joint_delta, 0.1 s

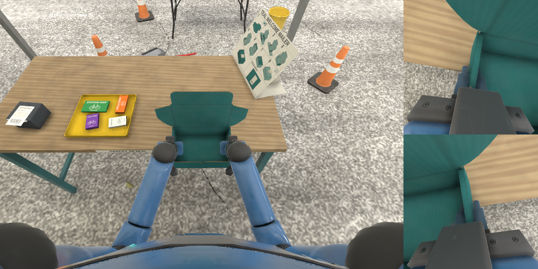R joints -17 -4 109 -11 -69 18, 525 -122 863, 60 1 -80, 0 -100 -1, 14. L joints -17 -5 110 -12 -70 18, 522 118 865, 60 1 -80, 0 -100 -1, 14. Torso joints 697. Base. Head 0 57. Camera 97 -5 1609, 54 0 -84, 0 -100 0

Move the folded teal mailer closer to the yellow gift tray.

R494505494495499506496 L507501496507504494496 B513525492
